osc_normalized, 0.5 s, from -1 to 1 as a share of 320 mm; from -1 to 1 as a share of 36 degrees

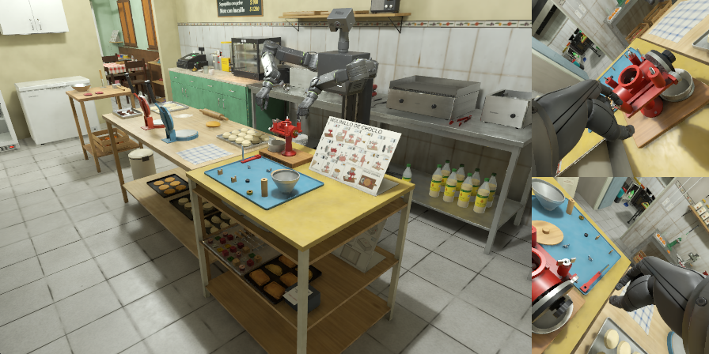R 569 -120 276, 0 1 -100, 99 17 0, 5, tips 13 27 105, 13 52 105, 6 37 62, -8 34 55, -18 33 50. L 431 64 230, 0 0 -100, -100 -3 0, 25, tips 13 -15 104, 15 -70 106, 5 -37 62, -8 -34 55, -18 -33 50. Base. Camera 1751 1485 765, -54 -73 -42, -80 60 -3

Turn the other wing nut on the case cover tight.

[-0.002, 0.004, 0.001, 0.000, 0.000, 0.000, 0.87, 0.000, 0.000, 0.000, 0.000, 0.000, 0.000, 0.000, 0.000, 0.000, 0.000, 0.000, 0.000, 0.000, 0.000, 0.000, 0.070, 0.010, 0.052, -0.010, -0.003, 0.032, 0.77, -0.001, -0.037, 0.000, 0.000, 0.016, -0.002, 0.000, 0.000, 0.000, 0.000, 0.000, 0.000, 0.000, 0.000, 0.000, 0.000, 0.000, 0.000]
